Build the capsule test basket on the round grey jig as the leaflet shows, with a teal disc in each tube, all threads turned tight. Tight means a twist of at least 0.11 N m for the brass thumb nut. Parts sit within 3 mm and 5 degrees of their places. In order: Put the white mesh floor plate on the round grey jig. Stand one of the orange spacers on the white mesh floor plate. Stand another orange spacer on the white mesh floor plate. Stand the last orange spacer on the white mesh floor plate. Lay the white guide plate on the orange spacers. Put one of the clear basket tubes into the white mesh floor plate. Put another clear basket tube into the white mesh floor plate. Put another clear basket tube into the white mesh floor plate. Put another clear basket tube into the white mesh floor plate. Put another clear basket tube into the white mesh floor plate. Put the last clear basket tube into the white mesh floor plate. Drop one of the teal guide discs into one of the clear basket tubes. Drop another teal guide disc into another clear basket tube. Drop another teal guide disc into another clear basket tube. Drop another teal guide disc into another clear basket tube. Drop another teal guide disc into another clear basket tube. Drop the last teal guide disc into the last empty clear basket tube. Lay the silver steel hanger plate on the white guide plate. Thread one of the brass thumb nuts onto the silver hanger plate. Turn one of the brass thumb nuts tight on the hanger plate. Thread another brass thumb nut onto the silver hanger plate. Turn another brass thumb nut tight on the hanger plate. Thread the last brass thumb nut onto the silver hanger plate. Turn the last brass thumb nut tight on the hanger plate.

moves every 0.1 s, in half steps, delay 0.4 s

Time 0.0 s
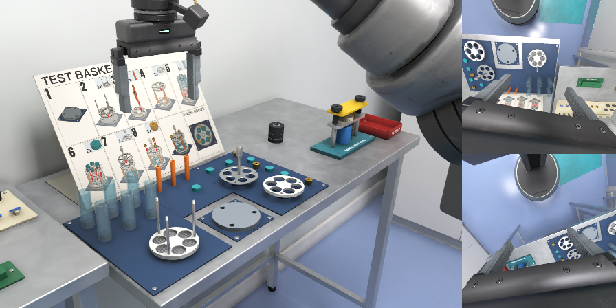C525 R588551448500600500419500441110e632470492 L472557421500600500420500441110e485477361

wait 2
L498498498
L495494493502500500500
L490492487
L484488480504502502500
L481486475506502503500e502494464
L479484471508502503500e503492456
L478482467508504501500e504494452
L474480463510504501500e505498446
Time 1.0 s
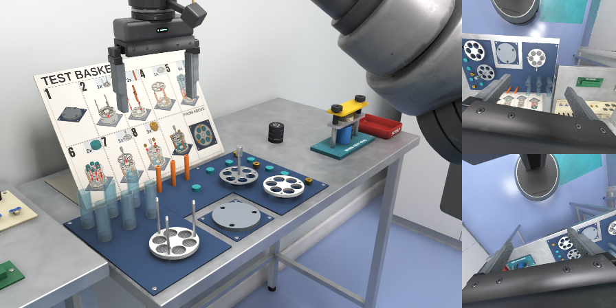C525 R588551448500600500419500441110e632470492 L471556420500600501420500441110e485477359

L473480458510504503500e506500438
L472482452512506503500e504504432
L474484450514508502500e505508428
L474488448514508502500e505514424
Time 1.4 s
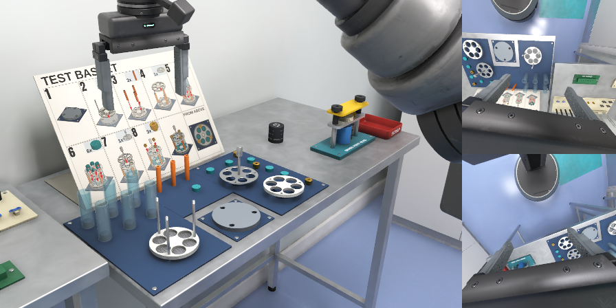C525 R588551448500600500419500441110e632470492 L466553414499600506418503443110e485476348

L478492449516510502500e508520422
L480496449518510502500e508526420
L484500452518512502500e506534418
L488506454520516502500e506542422
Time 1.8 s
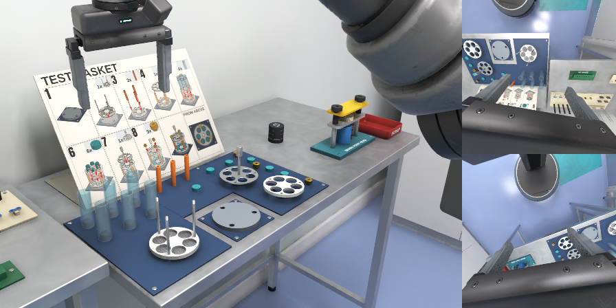C525 R588551448500600500419500441110e632470492 L461549406498599514416506446110e486477337

L493512461522518501500e505552424
L498518469524520501500e503562428
L504522480526524501500e500568436
L509526493526526503500e497574443
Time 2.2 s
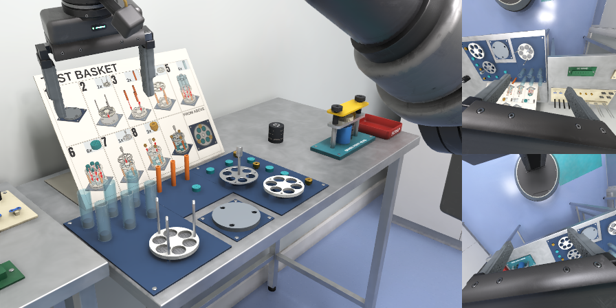C525 R588551448500600500419500441110e632470492 L457548394498596528412511455110e488484317

L515530506528530503500e494582455
L522532519528532503500e491586463
L527532528528532503500e487588476
L532534536526530501500e481592490
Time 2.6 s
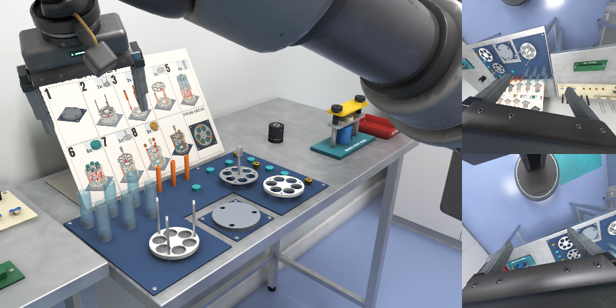C525 R588551448500600500419500441110e632470492 L457552389503590544406517471110e488498304

L539534543524528499500e481584504
L546532552522530499500e478580517
L551526561520532498500e474576529
L560522568520534500500e471572541
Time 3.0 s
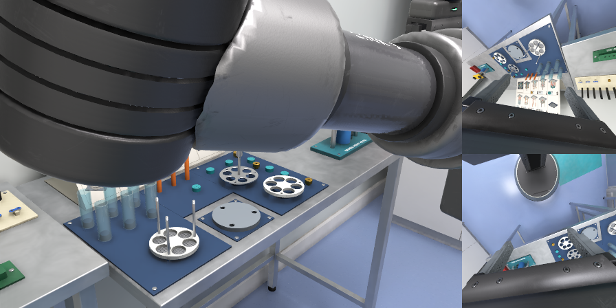C525 R588551448500600500419500441110e632470492 L461559392512580559402518496110e486516298

Re498500502 L565516575520536502500e469562553
L569508577518540504500e468548563
L575500580517542508500e463536574
L581498577513542508500e466526580
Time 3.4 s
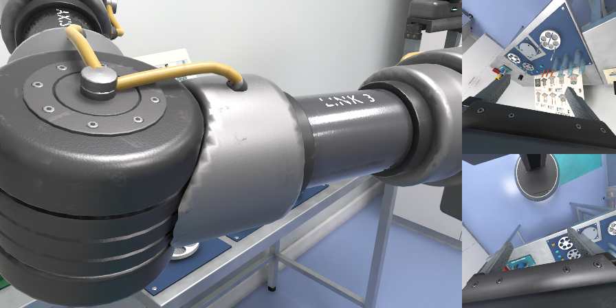C525 R588551448500600500419500441110e632470492 L469564402524571566403517517110e482528301

L579500564505536507500e470510579
L574500554499534508500e472492581
L569500543495532509500e476480580
L564500536493532511500e480474582
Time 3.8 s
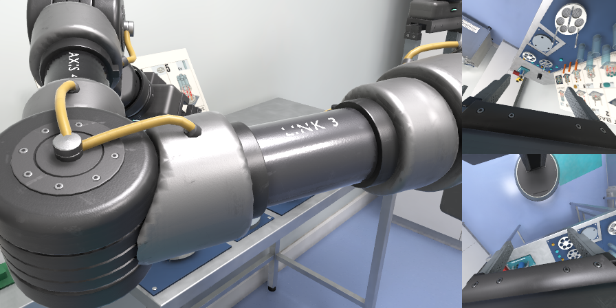C525 R588551448500600500419500441110e632470492 L484567419542563565412510547110e474539317

L561500530492530513500e482462576
Re502498500 L553500525490528517500e489452575
L546498518489528521500e493442572
L537498511487526523500e498438568
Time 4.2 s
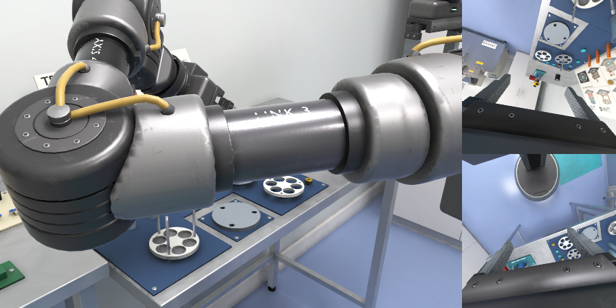C525 R588551448500600500419500441110e631470492 L499567429552566553425506566110e469536334

L528494505487522523500e503432559
L518496500487520525500e507430553
L511496495487518527500e512424546
L503494492486514529500e517422540
